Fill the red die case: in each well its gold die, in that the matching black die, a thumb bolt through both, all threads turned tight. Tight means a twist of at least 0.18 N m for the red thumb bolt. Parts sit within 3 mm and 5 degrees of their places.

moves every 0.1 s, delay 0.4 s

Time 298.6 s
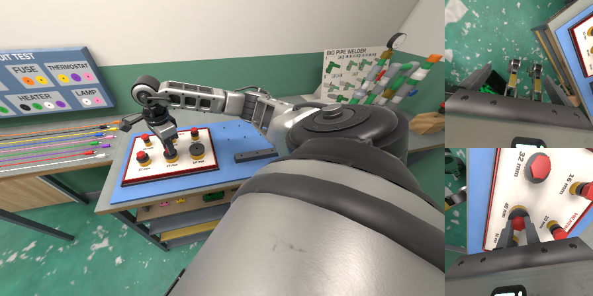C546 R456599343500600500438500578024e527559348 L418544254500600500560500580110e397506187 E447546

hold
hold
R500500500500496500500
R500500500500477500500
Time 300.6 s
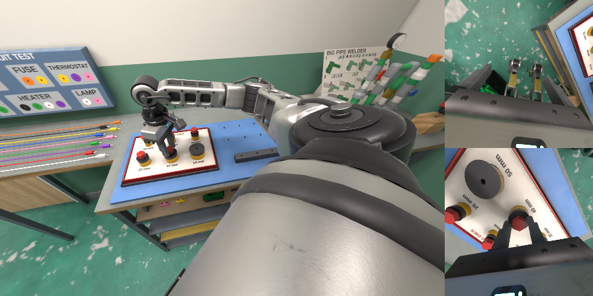C546 R456599343500600500496500400035e527552350 L418544254500600500560500580110e397506187 E447546

R500500500500446500500
R500500500500446500500
R500500500500447500500
R500500500500447500500
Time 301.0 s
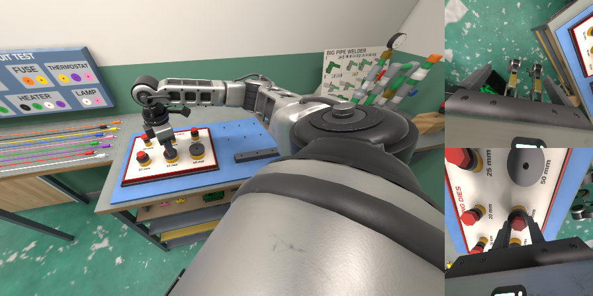C546 R456599343500600500561500421035e528550350 L418544254500600500560500580110e397506187 E447546

R500500500500447500500
R500499500500447500500
R500500500500447500500
R500500500500447500500
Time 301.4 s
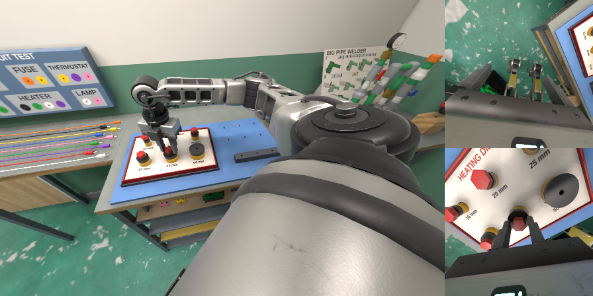C546 R456599343500600500600500490035e528549351 L418544254500600500560500580110e397506187 E447546

R500500500500450500500
R500500500500469500500
R500500500500489500500
hold
